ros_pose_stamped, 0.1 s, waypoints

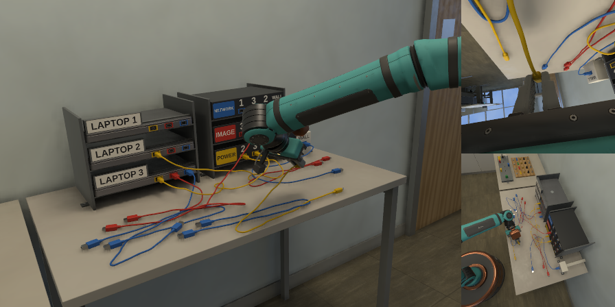R 581 205 104, 30 -70 -65, 92 40 -1, 12. Camera -329 789 471, 88 -37 -30, -40 -92 -5
pose: {position: {x: 0.5806, y: 0.2052, z: 0.1043}, orientation: {x: 0.496, y: 0.761, z: -0.231, w: 0.350}}
gripper: {position: 0.0118}

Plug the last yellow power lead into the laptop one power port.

pose: {position: {x: 0.5996, y: 0.2527, z: 0.1323}, orientation: {x: 0.424, y: 0.803, z: -0.195, w: 0.371}}
gripper: {position: 0.0000}
